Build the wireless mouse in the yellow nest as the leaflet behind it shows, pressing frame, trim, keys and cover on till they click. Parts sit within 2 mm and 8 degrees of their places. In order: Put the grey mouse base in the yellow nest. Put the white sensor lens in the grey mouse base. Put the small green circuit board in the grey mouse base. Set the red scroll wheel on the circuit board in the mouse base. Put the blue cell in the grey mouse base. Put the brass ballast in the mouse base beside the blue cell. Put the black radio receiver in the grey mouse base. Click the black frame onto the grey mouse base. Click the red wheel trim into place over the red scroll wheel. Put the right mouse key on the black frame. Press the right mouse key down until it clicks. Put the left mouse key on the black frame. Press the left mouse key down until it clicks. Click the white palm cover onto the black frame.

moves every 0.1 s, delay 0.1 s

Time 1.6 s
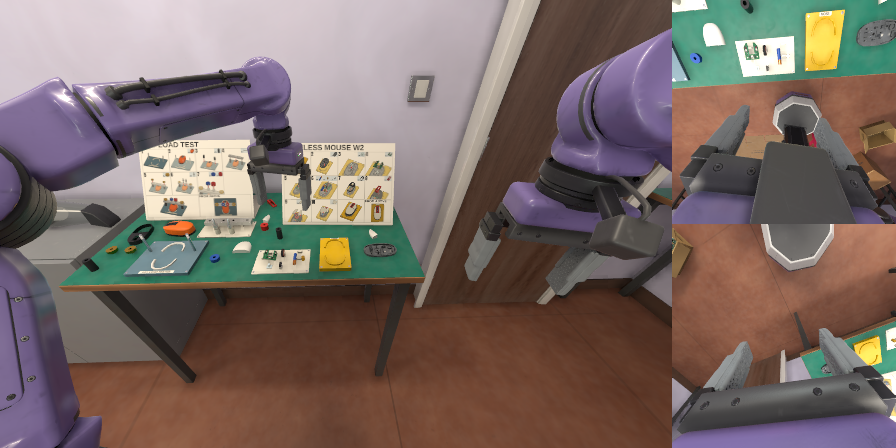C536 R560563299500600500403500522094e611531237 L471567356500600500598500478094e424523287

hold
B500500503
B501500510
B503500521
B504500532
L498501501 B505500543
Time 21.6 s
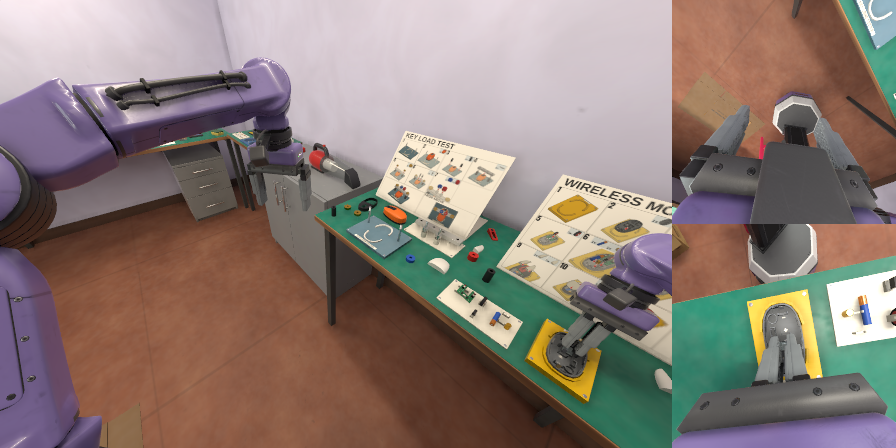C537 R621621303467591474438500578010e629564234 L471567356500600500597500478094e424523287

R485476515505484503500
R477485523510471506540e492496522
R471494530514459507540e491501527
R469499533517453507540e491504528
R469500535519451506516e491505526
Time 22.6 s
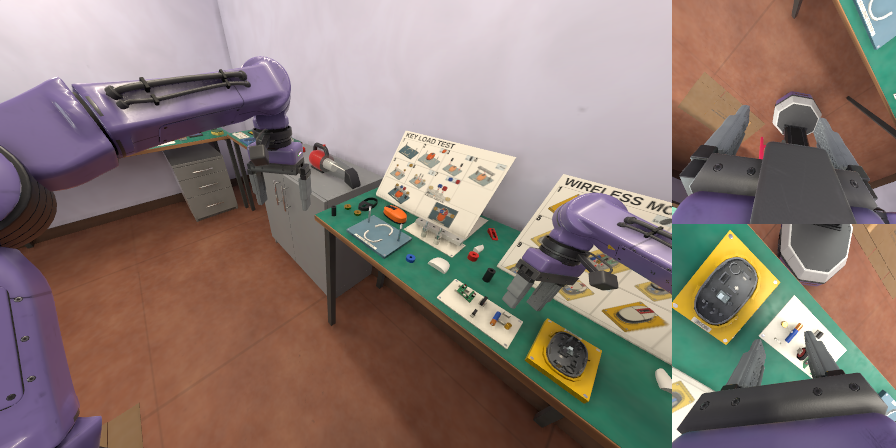C537 R602613324481597484403479489056e624563250 L471567356500600500597500478094e424523287

R469500538526462496500
R471502535521470496500
R478506526514482497500
R486509516
R494509507503497500500
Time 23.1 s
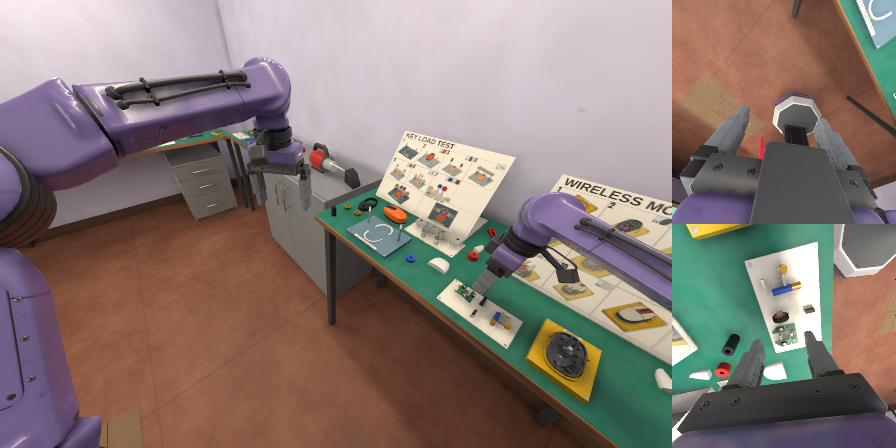C537 R590614339488599508422496438056e622567254 L471567356500600500597500478094e424523287

R498507502
hold
hold
hold
hold
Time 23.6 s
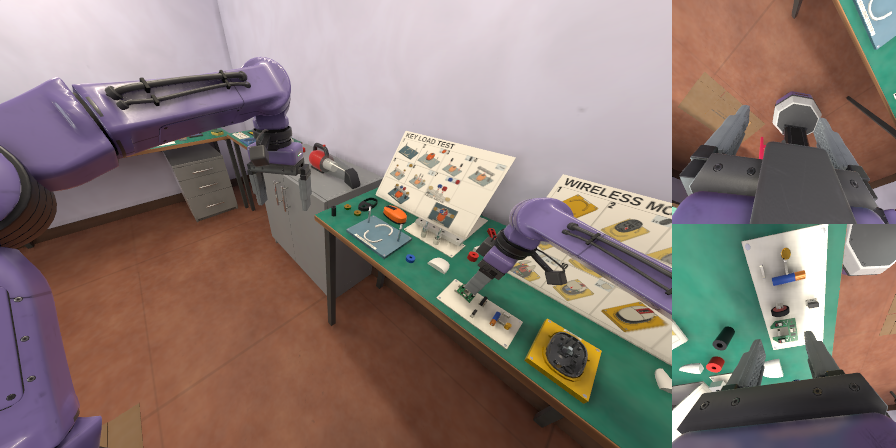C537 R589616340488599510424497436056e622568255 L471567356500600500597500478094e424523287

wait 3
R498506502
R496514504
R495524505
R496529504
R497526503
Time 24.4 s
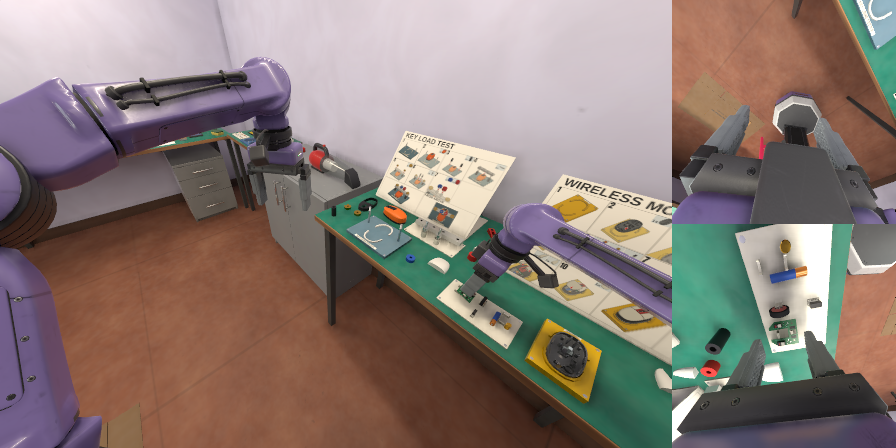C536 R587621341488599510423497436056e621570256 L471567356500600500597500478094e424523287

R499519501e501510500
R499511500
hold
hold
R500500500500500500483
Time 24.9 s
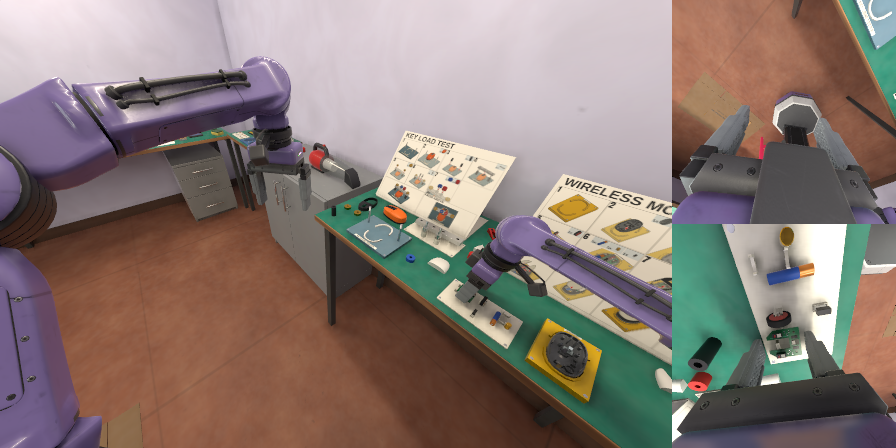C537 R587627342488599510424497436056e621573257 L471567356500600500597500478094e424523287

hold
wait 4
R500496500
R499493500500500499500
R499491501497501495500
R498493502493501492500
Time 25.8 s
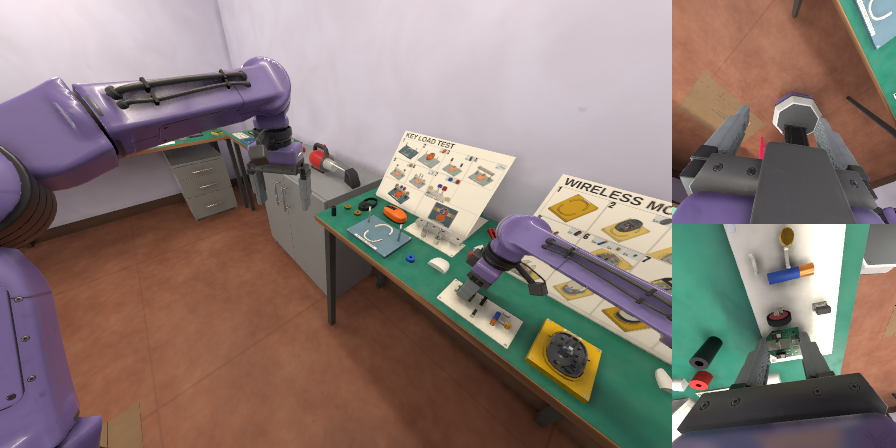C537 R587626342488599510423497436043e621572257 L471567356500600500597500478094e424523287

R497494502490500489500
R497496503489500488500
R496500503489500487500
R497504504489501487500
R497507503492501490500
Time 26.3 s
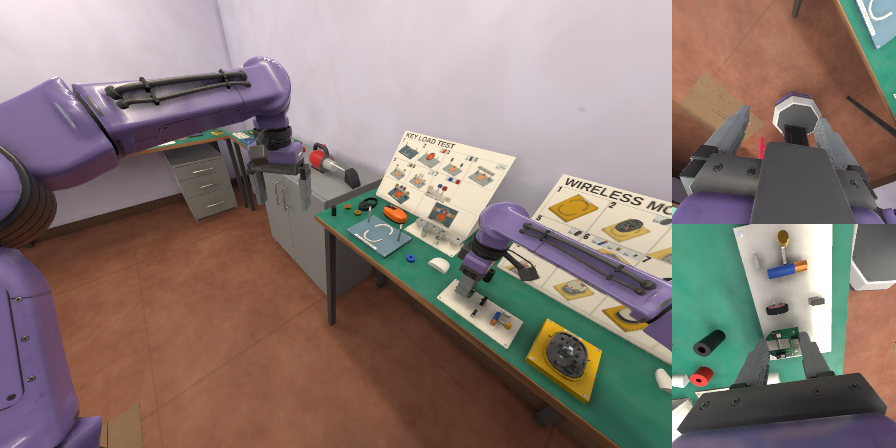C537 R586624343502600498423500436043e614568265 L471567356500600500597500478094e424523287

R498508502
R499506500
hold
hold
hold
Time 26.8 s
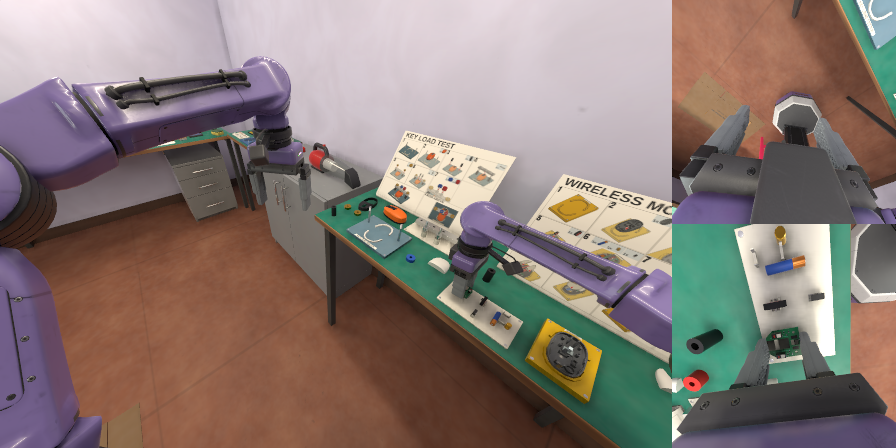C537 R585627344510599491422502437043e609567270 L471567356500600500597500478094e424523287

hold
R500500500500500500511
R500500500
hold
R500499500
R500493500e500501501
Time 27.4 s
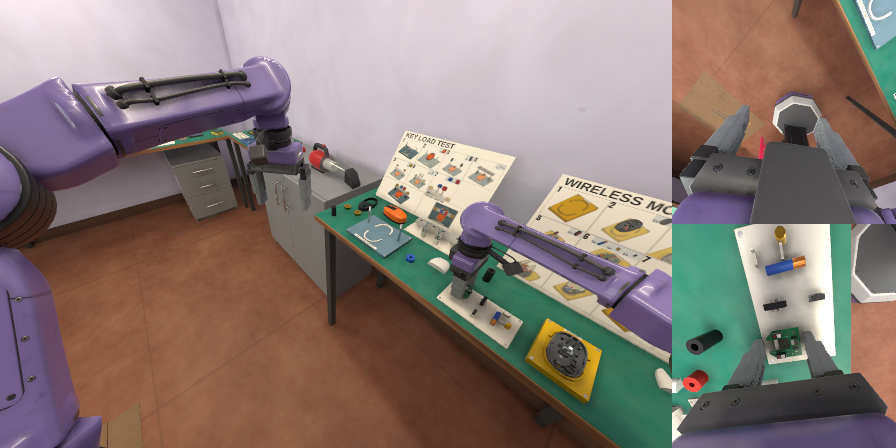C536 R585627344510599491422502437054e609567270 L471567356500600500597500478094e424523287

R500484500
R500473500
R500467500500502500500
R499471500501516500500
R499480500502533499500e495484499
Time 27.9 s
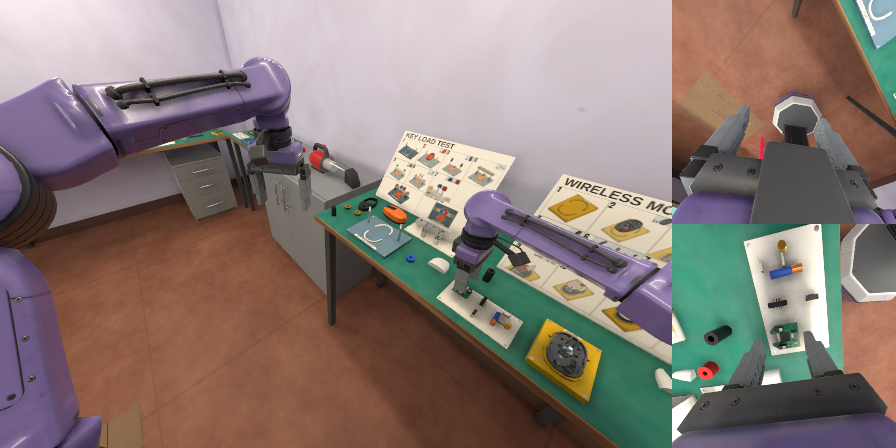C536 R585619344510599491422502438054e608564270 L471567356500600500597500478094e424523287

R499488500503547498500e496486498
R500492500504554498500e497486497
R500493500505556498500e499486495
R501494500506557499500e501486493
R501495501507557500500e502486492
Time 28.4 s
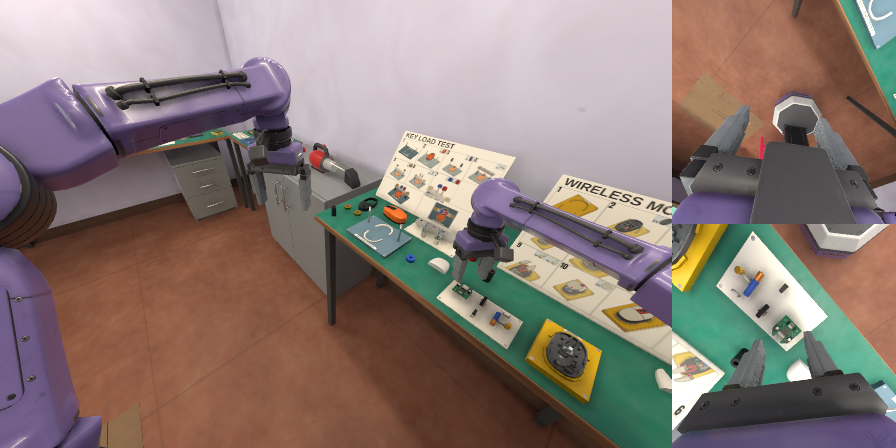C537 R585614344506599491400506500054e607558269 L471567356500600500597500478094e424523287

R503496502507557501500e503486490
R504497503507555501500e504488489
R505499503507551501500e505490489
R504504502505536501500
R503508501503520501500
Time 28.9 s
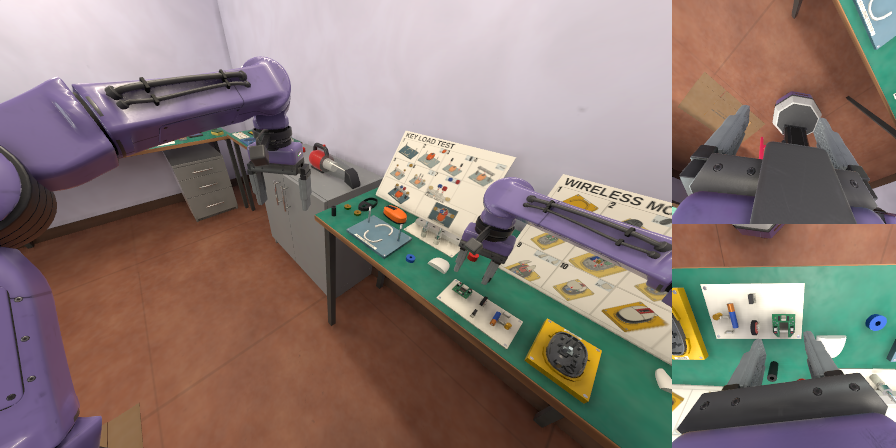C537 R586613345501600498429502570054e608553265 L471567356500600500597500478094e424523287

R501509500
R500506500
R500503500
hold
hold
